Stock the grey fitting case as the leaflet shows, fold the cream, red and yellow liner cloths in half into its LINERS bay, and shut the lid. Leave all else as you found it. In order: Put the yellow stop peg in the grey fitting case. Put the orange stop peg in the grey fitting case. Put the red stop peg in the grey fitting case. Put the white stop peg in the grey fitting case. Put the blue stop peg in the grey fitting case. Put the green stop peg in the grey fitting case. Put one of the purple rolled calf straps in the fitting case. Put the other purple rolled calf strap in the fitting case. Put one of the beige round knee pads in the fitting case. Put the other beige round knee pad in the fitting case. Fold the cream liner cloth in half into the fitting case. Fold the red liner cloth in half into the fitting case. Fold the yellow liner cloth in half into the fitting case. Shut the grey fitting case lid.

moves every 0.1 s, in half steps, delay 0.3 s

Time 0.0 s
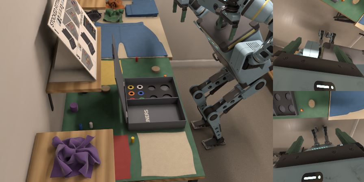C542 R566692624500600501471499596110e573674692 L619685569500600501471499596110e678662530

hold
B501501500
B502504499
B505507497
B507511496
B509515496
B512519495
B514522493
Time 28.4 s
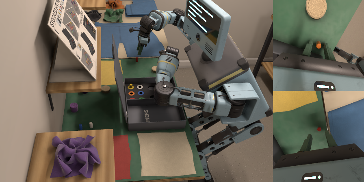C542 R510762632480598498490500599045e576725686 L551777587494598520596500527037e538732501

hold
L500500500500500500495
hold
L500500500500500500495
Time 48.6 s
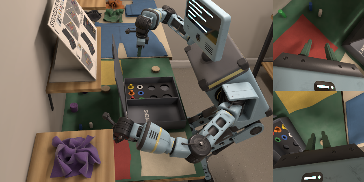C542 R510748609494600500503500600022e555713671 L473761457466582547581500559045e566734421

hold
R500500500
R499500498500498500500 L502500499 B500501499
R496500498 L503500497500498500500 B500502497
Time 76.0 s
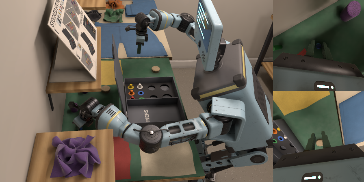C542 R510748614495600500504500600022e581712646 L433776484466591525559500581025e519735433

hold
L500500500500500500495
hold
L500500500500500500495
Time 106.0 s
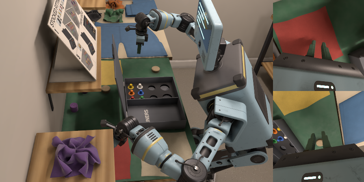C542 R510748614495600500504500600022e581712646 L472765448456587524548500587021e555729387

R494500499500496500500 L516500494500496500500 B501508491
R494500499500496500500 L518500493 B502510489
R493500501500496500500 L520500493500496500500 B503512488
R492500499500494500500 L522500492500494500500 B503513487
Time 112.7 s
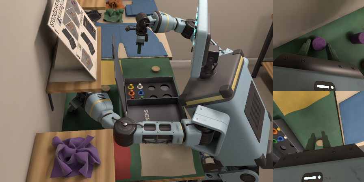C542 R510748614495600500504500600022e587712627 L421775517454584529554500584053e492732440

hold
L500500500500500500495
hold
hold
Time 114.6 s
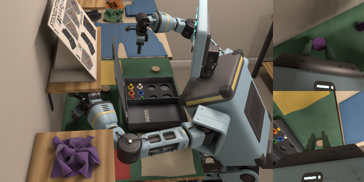C542 R510748613495600500504500600022e587712627 L429767494455584531556500583041e497730417

L541496421
L543494430
L547494437502498499500
L553494442502494499500
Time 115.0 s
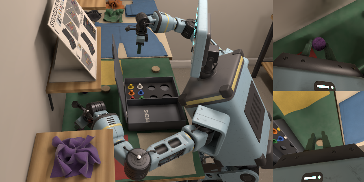C542 R510748613495600500504500600022e587712627 L436767475455584531558500581041e505730399

L557492450500492500500
L559492456499492498500
L557494463499494498500
L557492468500494500500
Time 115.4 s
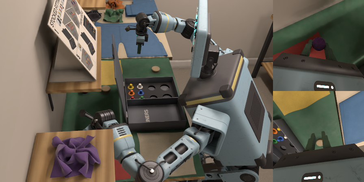C542 R510748613495600500504500600022e587712627 L447765462454584531556500583041e516731385

L555492472
L553494476500496500500
L550494482499496498500
L545494486499496498500
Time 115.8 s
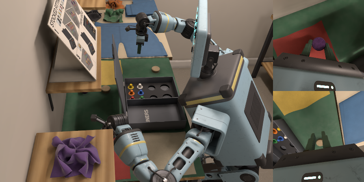C542 R510748614495600500504500600022e587712627 L460763454453584528551500586041e526731376

L528496490
hold
L500500500
hold
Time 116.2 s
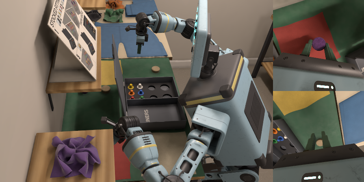C542 R510748614495600500504500600022e587712627 L471762450452584526549501587041e534730371

hold
R500502500
Re500496500 Le502494499
Re503490500 L498502501e503486497
Re503486500 Le504480499
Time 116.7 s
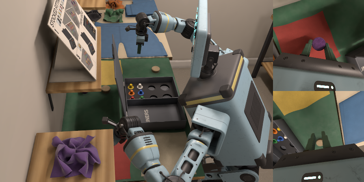C542 R510748614495600500504500600022e587712627 L471762450453584526549500587041e535730370

Re503486500 Le506476498
R500504500e503484500 Le506474498
Re503482500 Le506470498
Re504480499 Le503466497
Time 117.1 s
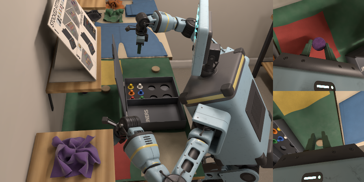C542 R510748613495600500504500600022e587711627 L471762450453584526549500587041e536728370

Re504476499 Le504466499
Re504478499 Le504468499
Re503480500 Le502468499
Re503478500 Le502466499
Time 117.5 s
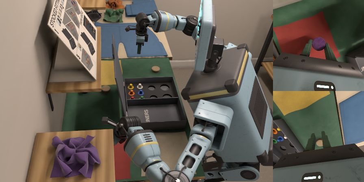C542 R510749613495600500504500600022e588706627 L471762450452584526549500587041e537721370

Re503476497 Le500466500
Re503476497 Le500466500
R500500500e502480499 L502500499e500470500
Re502484499 L502500499e500474500
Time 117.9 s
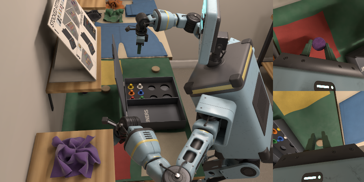C542 R510749613495600500504501600022e589702627 L471762450453584526549500587041e537714370

Re502486499 L500498500e500480500
R500498500 Le500486500
R500496500 L501498502
hold
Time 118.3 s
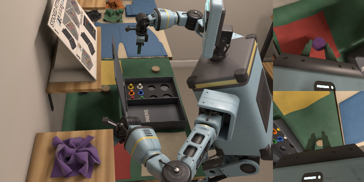C542 R510749613495600500504501600022e589697626 L471762450452584526549501587041e537707370

hold
hold
hold
hold
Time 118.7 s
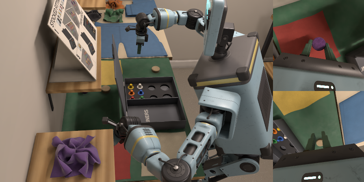C542 R510749613495600500504501600022e589696626 L471762450453584526549501587041e536705370

R501500502
R503500500 B500499501
R503500500 B500498502
R503498500500502500500 B500497503
R504498502 B500497504
R506500501500502500500 B500497505
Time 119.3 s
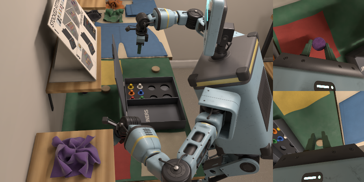C542 R510749613495600500504501600022e589696626 L471762450453584526549501587041e536705370

R506500501500502500500 B500496506
R507500502500502500500 B500495506
R508500504500504500500 B500494507
R508500504 B500494508
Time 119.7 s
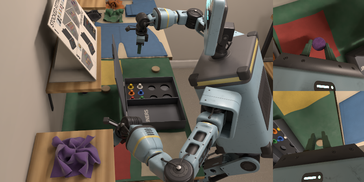C542 R510749613495600500504501600022e589695628 L473762449452584525547501588041e538705371

R508498501500502500500 B499493509
R510498499500504500500 B499493509
R511498501500506500500 B500492510
R511500504 B500491511
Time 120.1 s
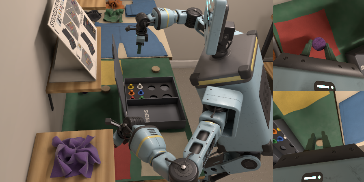C542 R510749614495600500504501600022e588696630 L475762448452584524545501589041e542705371

R511502504500504500500 B500491512
R513500503500506500500 B500490513
R514498501500506500500 B500489514
R515500503500506500500 B500489514
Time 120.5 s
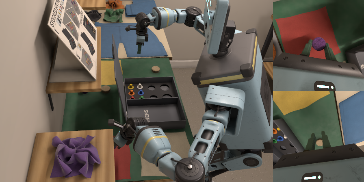C542 R510749614495600500504500600022e588695633 L478762447451584523543501590041e548705372

R515500503500506500500 B500489514
R514500501500506500500 B500488515
R515500503500506500500 B500488516
R518500503500506500500 B499487517
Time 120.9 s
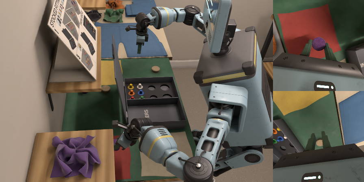C542 R510749614495600500505500600022e587696638 L482762445450584521539501592041e554705373

R518500503500506500500 B499487518
R518498503500508500500 B500486518
R517500502500508500500 B500486518
R518500503499508498500 B500485518
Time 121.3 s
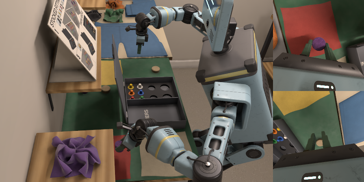C542 R510749613495600500504500600022e585696643 L487762443449584518534501594041e563705375

R521500503499508498500 B500485519
R521500503500508500500 B500485520
R520500502500508500500 B500485520
R518500503500508500500 B500484520
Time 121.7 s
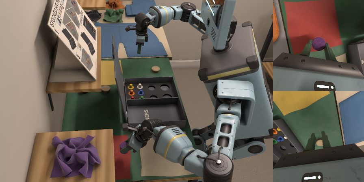C542 R510748614495600500505500600022e582696648 L492762441448584515529501596041e572705377

R521500503500508500500 B500484521
R522500505500508500500 B500484521
R521500503500508500500e516494510 B499483521
R521500503500508500500 B499483522
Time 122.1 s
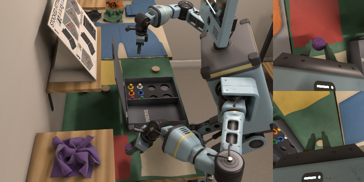C542 R510748613495600500505500600022e579696654 L498762439447584512523500597041e582705380

R524500504500508500500 B500483522
R523500502500508500500 B500483522
R521500503500510500500 B500483522
R522500505500510500500 B500483522
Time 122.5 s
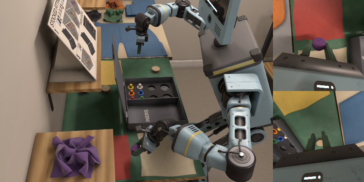C542 R510748613495600500505500600022e575695660 L506762438446584508516501599041e593705385

R522500505499508498500 B500483522
R523500502499508498500 B500482523
R523500502500510500500 B500482523
R522500505500510500500 B500483522
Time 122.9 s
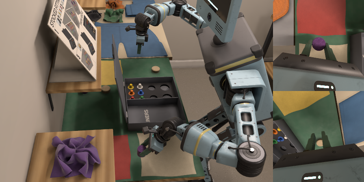C542 R510748614494600500505500600022e570696666 L513762437446584505509501600041e603705390

R521500503500508500500 B500483522
R523500502500508500500 B499483522
R524500504500508500500 B499483522
R522500505500508500500 B500483522
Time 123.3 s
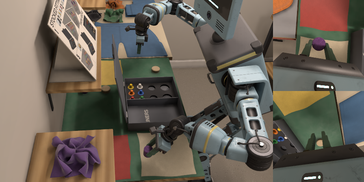C542 R510748614495600500505500600022e564696671 L520762437446584501502501600041e613705396

R521500503500510500500 B500483522
R520500502500510500500 B500483522
R521500503500508500500 B500483521
R521500503500508500500 B500484521
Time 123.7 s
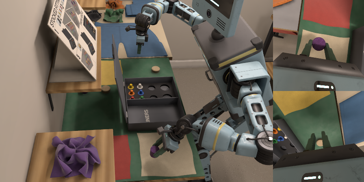C542 R510748613494600500504500600022e559696676 L527762436446584497496501600041e623705402

R521500503499508498500 B500484521
R520500502499508498500e511496509 B500484520
R521500503500508500500e509494508 B500485519
R521500503500508500500 B500485519
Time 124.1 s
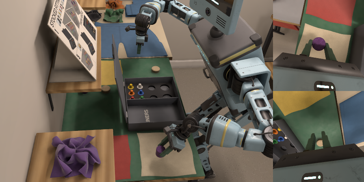C542 R510749613494600500505500600022e552697680 L534762437446584494489501599041e632705409

R520500502500508500500 B499485520
R518500503500508500500 L500500500501500502500 B499486519
R518500503500506500500 B500486518
R517500502500506500500 B500486517
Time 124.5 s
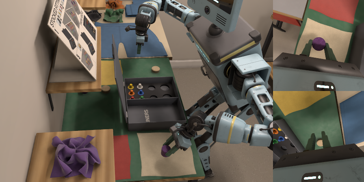C542 R510748613495600500505501600022e545696684 L540762438447584490483501599041e640705416

R515500503500506500500 B500487517
R517500504500506500500 B500488516
R517500502500506500500 B500488516
R514500501500506500500 B500488515
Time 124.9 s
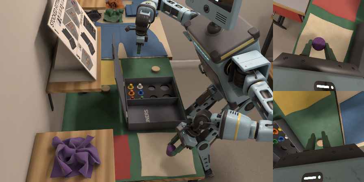C542 R510749613494600500504501600022e539697686 L546762439447584488478500597041e647705423

R514500501500506500500 B500488514
R514500501499506498500 B500489514
R513500503499506498500 B499490513
R513500503502504499500 B499491512
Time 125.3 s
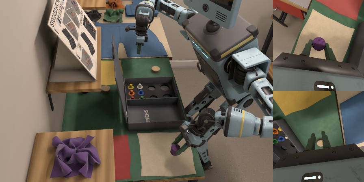C542 R510748613494600500504501600022e533697688 L551762440447584485473500596041e653705429

R514500501502504499500 B500491512
R511500501500504500500 B500492511
R508500501500504500500 B500492510
R510500502500504500500 B500493509
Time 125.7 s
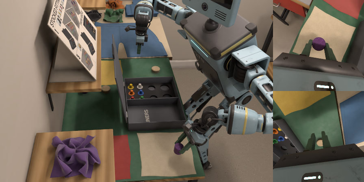C542 R510748613495600500504500600022e528697690 L555762441448584483469500595041e657705434

R510500502500504500500 B500493509
R507500502 B500494508
R506500501500502500500 B500495507
R506500501 B500496506
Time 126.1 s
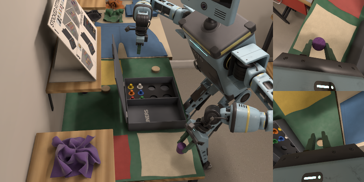C542 R510749613495600500505500600022e524697690 L558762442449584482466500594041e661705439

R506500501500502500500 B500496505
R506500501500502500500 B500496504
R503500500500502500500 B500497503
B500498502
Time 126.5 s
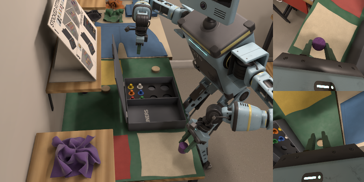C542 R510748613495600500504500600022e521697690 L560762443449584481464500593041e663705441

R502500499 B500499502
hold
hold
hold
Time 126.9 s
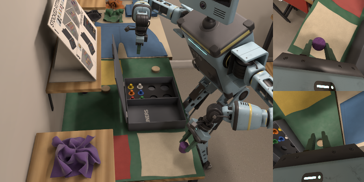C542 R509748613495600500504500600022e519697691 L560762443449584480463500593041e664705443

R500500500500508500538 L492496509
R497500500500516500500 L486492517500502500500
R496500498499518498500 L483492520
R497502500499518498500 L480492519500502500500
R497502500500520500500 L478490521500504500500
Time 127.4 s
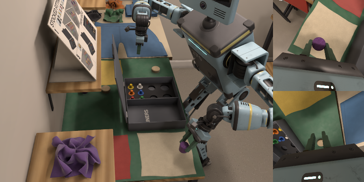C542 R510748613495600500507500600030e519697690 L560762444449584480463500593041e663705443

R497500500500520500500 L481490521
R499500498499520498500 L481490524500502500500
R497502500499522498500 L480492522500502500500
R496502498500522500500 L478490524500504500500
